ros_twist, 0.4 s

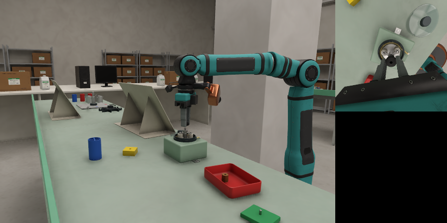R 649 -64 1037, 0 0 -100, -75 -67 0, 26. Camera 1079 773 1248, -38 -91 -17, -92 39 0

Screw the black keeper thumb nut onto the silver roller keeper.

twist: {linear: {x: 0.002, y: 0.000, z: -0.003}, angular: {x: 0.00, y: 0.00, z: 0.00}}
gripper: {position: 0.017}
